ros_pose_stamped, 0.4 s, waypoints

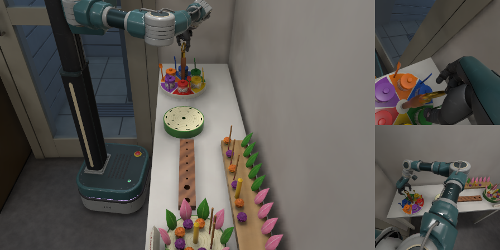R 415 75 219, 0 0 -100, -62 78 0, 32, tips 15 14 125, 15 79 125, 6 44 74, -10 40 66, -21 39 60. Base. Camera 560 -1229 841, -7 76 -64, 99 10 2
pose: {position: {x: 0.4150, y: 0.0746, z: 0.2195}, orientation: {x: 0.330, y: -0.944, z: 0.001, w: 0.002}}
gripper: {position: 0.0323}
thumb: {thumb_x: 0.0150, thumb_y: 0.0142, thumb_z: 0.1245}
index: {index_x: 0.0152, index_y: 0.0795, index_z: 0.1254}
middle: {middle_x: 0.0065, middle_y: 0.0436, middle_z: 0.0742}
ring: {ring_x: -0.0101, ring_y: 0.0403, ring_z: 0.0660}
little: {little_x: -0.0212, little_y: 0.0390, little_z: 0.0595}
base: {forward: 0.0000, left: 0.0000, turn_left: 0.000}

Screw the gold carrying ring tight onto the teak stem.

pose: {position: {x: 0.4154, y: 0.0730, z: 0.2173}, orientation: {x: 0.329, y: -0.944, z: -0.002, w: 0.002}}
gripper: {position: 0.0142}
thumb: {thumb_x: 0.0150, thumb_y: 0.0279, thumb_z: 0.1245}
index: {index_x: 0.0152, index_y: 0.0675, index_z: 0.1254}
middle: {middle_x: 0.0063, middle_y: 0.0435, middle_z: 0.0739}
ring: {ring_x: -0.0096, ring_y: 0.0404, ring_z: 0.0657}
little: {little_x: -0.0206, little_y: 0.0390, little_z: 0.0589}
base: {forward: 0.0000, left: -0.0002, turn_left: 0.000}
